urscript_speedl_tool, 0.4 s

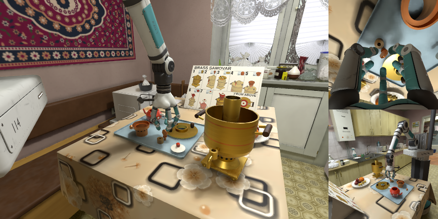R -7 301 613, -1 100 0, 77 1 64, 48, tips 0 -32 147, 32 -10 147, 19 26 147, -19 26 147, -32 -10 147. Base. Camera 1135, -1 35 94, 100 3 0

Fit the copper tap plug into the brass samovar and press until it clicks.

speedl(in_tool([-0.008, 0.002, 0.080, 0.00, 0.00, -0.23]), a=5)
rq_move(192)
set_thumb([0.000, 0.003, -0.003])
set_index([-0.010, 0.003, -0.006])
set_middle([-0.008, -0.009, -0.006])
set_ring([0.008, -0.008, -0.006])
set_little([0.010, 0.003, -0.006])
set_base([0.000, 0.000, 0.000])
